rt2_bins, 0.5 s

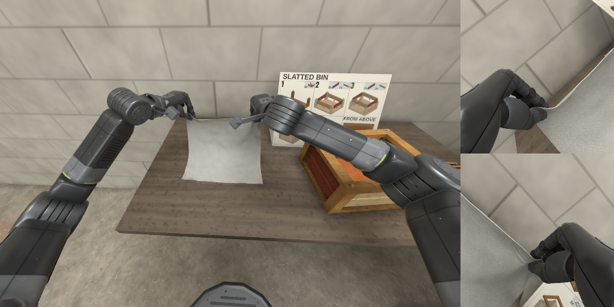R 648 -61 167, 49 -2 -87, 85 22 48, 0, tips 16 42 124, 24 51 126, 3 45 124, -10 43 56, -22 42 51. L 660 179 168, 43 -21 -88, -82 30 -48, 0, tips 16 -39 125, 25 -49 125, 6 -47 126, -11 -43 56, -22 -42 51. Base. Head 3 35. Camera 163 5 469, 71 4 -70, 5 -100 -1

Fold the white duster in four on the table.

0 128 128 128 128 128 128 255 128 128 128 128 128 128 128 128 128 128 128 128 128 128 128 128 128 128 128 128 128 255 128 128 128 128 128 128 128 128 128 128 128 128 128 128 128 128 128 128 128 128
